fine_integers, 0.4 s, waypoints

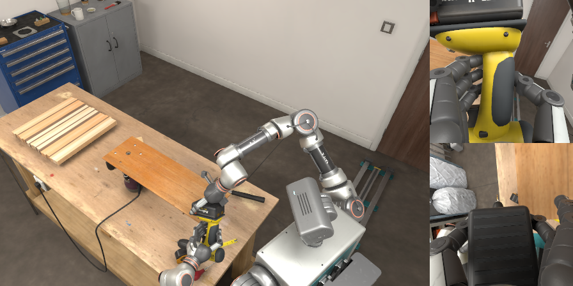R 453 160 372, 33 45 -83, 20 -89 -41, 61, tips 0 -43 144, 23 80 144, 0 36 146, -23 91 139. L 359 164 329, 34 -94 -1, -93 -34 16, 36, tips 0 21 143, 23 -32 146, 0 -33 147, -23 -25 147. Base. Camera -194 641 1501, 55 -47 -69, -64 -77 2
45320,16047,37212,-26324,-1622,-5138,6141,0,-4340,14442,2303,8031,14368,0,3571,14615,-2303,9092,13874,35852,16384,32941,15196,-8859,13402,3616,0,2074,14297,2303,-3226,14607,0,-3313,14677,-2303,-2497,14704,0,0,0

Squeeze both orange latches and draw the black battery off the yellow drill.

46648,16696,36432,-26149,-1274,-5610,4632,0,-1264,13812,2303,7782,14482,0,-1059,12725,-2303,8944,14034,35154,15770,33647,14670,-9831,13644,2169,0,-126,13297,2303,-748,14137,0,-1082,14150,-2303,-519,14079,-1,7,2
